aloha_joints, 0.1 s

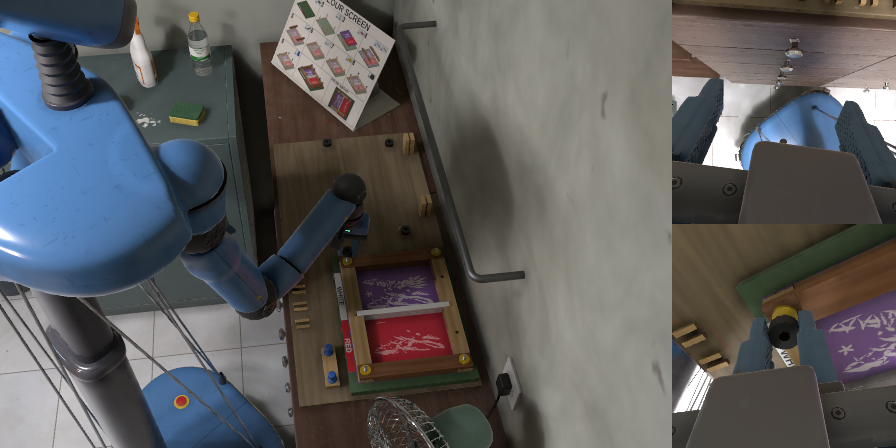R joints -4 11 101 0 -111 -33, 492 -186 98, 0 0 -100, 61 -80 0, 24. L joints -48 -32 137 -2 -70 2, 274 13 126, 40 -40 -82, -71 -70 -1, 94. Torso joints 827. Base. Camera -308 -947 1547, 45 45 -77, 71 -71 0
[-0.831, -0.566, 2.396, -0.030, -1.228, 0.041, 1.00, -0.068, 0.184, 1.756, 0.005, -1.940, -0.580, 0.26, 0.827, 0.000, 0.000, 0.000]

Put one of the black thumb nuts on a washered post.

[-0.829, -0.565, 2.395, -0.028, -1.228, 0.038, 1.00, -0.063, 0.169, 1.752, 0.004, -1.923, -0.586, 0.19, 0.827, 0.000, 0.000, 0.000]
